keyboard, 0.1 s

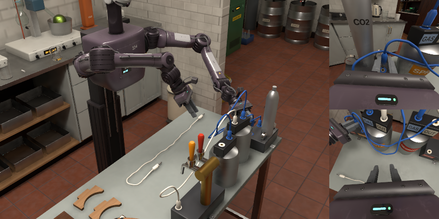R 121 814 1292, 51 85 -13, -26 0 -97, 32. L 406 915 1359, 42 27 -87, -90 0 -44, 16. Base. Camera 1041, -1 52 85, 100 2 0

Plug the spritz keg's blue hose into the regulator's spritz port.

L> x16
